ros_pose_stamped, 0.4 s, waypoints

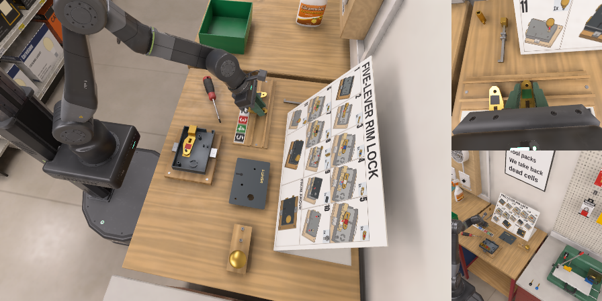R 671 167 927, 56 2 -83, 3 -100 0, 25. Base. Camera 681 -398 1672, -12 46 -88, 98 18 -4
pose: {position: {x: 0.6707, y: 0.1672, z: 0.9268}, orientation: {x: -0.956, y: -0.014, z: -0.293, w: 0.006}}
gripper: {position: 0.0254}
base: {forward: 0.0000, left: 0.0000, turn_left: 0.000}

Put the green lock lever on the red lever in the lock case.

pose: {position: {x: 0.6712, y: 0.1676, z: 0.9357}, orientation: {x: -0.956, y: -0.014, z: -0.293, w: 0.006}}
gripper: {position: 0.0201}
base: {forward: 0.0000, left: 0.0001, turn_left: 0.000}
